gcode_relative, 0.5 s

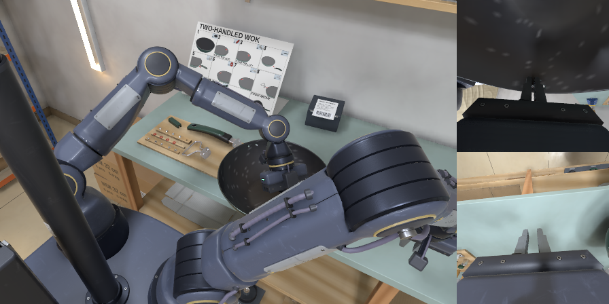R 405 -523 101, 31 0 -95, 0 100 0, 17. L 359 -256 81, -38 -50 -78, 79 -62 0, 4. Base. Camera -153 -374 746, 63 38 -67, 52 -85 0

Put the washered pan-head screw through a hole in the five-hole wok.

T2 G91 G1 X0.7 Y0.1 Z3.0 A0.0 B0.0 C0.0 S7.1
